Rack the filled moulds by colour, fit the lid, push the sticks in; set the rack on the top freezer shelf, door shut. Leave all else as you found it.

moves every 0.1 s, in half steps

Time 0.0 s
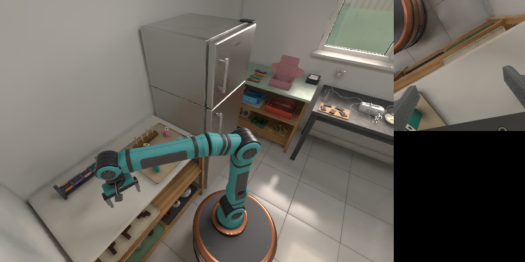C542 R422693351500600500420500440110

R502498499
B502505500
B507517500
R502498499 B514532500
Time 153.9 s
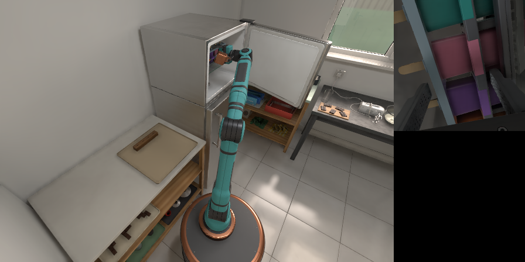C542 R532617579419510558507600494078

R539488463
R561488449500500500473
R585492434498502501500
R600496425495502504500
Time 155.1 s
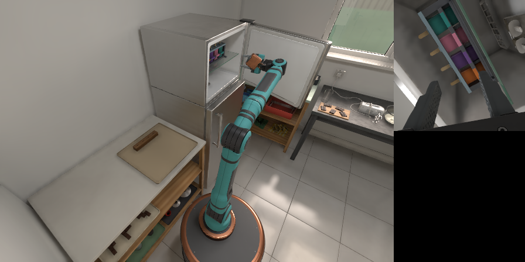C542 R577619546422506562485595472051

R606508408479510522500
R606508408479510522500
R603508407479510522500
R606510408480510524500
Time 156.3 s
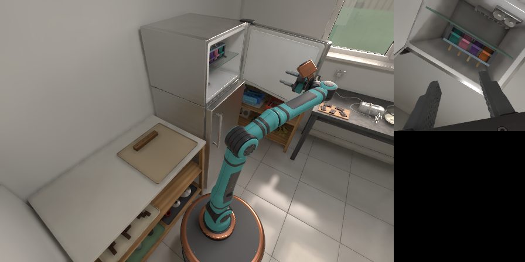C542 R631625503432499573445566449051

R624514435476508526500
R628516444477508528500
R631518456475508528500
R633518470475508528500
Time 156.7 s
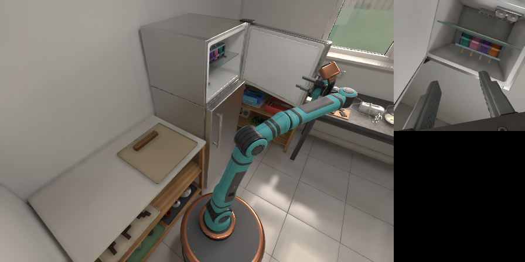C542 R652628494435499576433549444051

R635520489473508527500
R635522509473506527500
R631522530473504527500
R626522547474504525500
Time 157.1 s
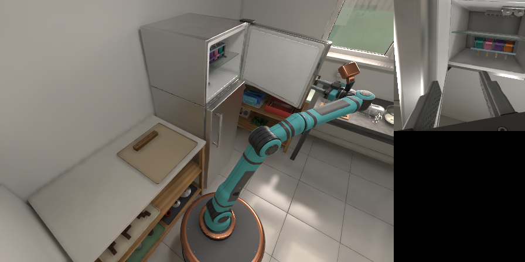C542 R675632494438502578425528440051

R616522565475502522500
R606520578474502520500
R593518583478502519500
R582516582479502516500
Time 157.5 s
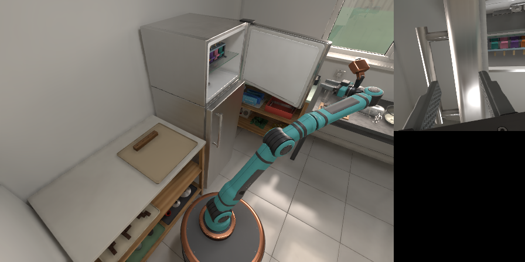C542 R693635506438507578422509438051

R559512566486500513500
R540506546491500508500
R521502523
hold
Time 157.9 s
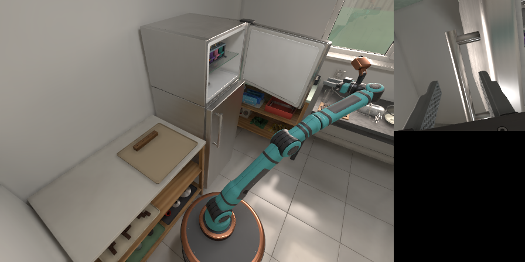C542 R702637515438509578422500437051

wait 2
R497498499500500500500
hold
R491498508500498500500
R479498522499494498500
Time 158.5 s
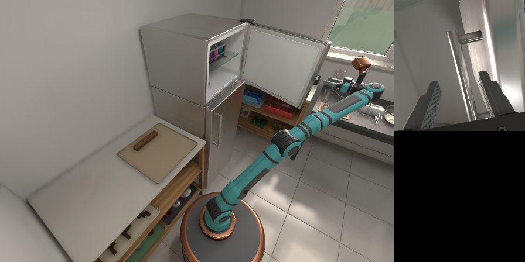C542 R702637515438509578422500437051

R463500545499490498500
R445502568499486498500
R433504577499486498500
R432504574499488498500
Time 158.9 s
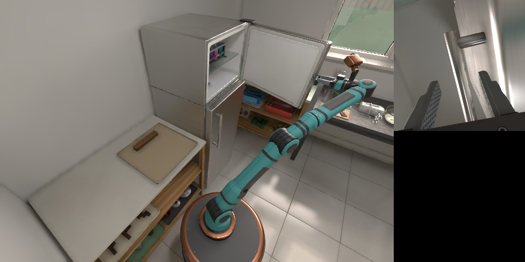C542 R695638525433510573426500432051

R442504558
R456502543
R470502526
R482500514
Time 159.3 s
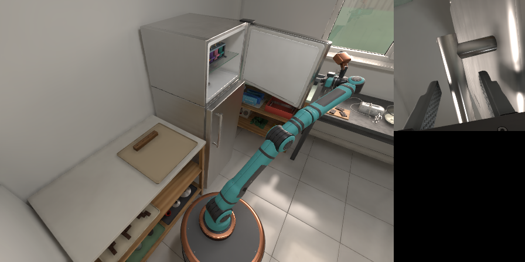C542 R687639534431510571428500430051

hold
hold
R499498498500500500467
hold
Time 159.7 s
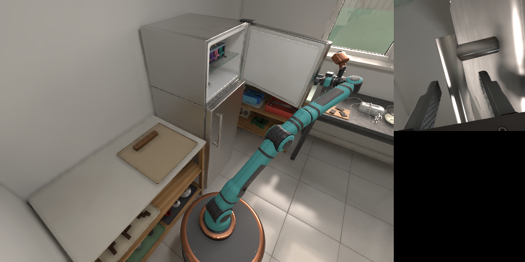C542 R686639535431510571428500430045

hold
hold
hold
hold
R498498496500500500495
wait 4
R485498485500502500500
